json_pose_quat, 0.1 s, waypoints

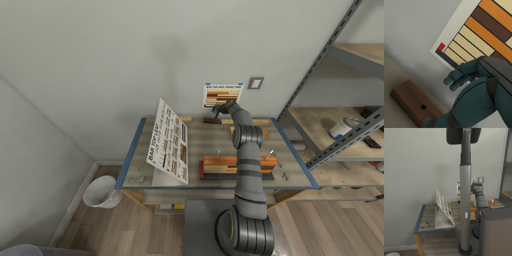R 720 -2 105, 12 23 -97, 98 10 14, 54, tips 12 6 105, 18 72 105, 4 73 106. Base. Head 0 47. Camera 20 158 713, 68 0 -73, 0 -100 0
{"arm": {"position": [0.720, -0.002, 0.105], "rotation": [0.033, -0.657, -0.742, -0.126], "gripper": 0.054, "thumb": [0.012, 0.006, 0.105], "index": [0.018, 0.072, 0.105], "middle": [0.004, 0.073, 0.106]}, "base": [0.000, 0.000, 0.000], "head": [0.000, 0.819]}

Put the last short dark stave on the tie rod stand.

{"arm": {"position": [0.734, -0.013, 0.082], "rotation": [0.016, -0.683, -0.716, -0.144], "gripper": 0.053, "index": [0.018, 0.072, 0.106], "middle": [0.004, 0.072, 0.106]}, "head": [-0.003, 0.819]}
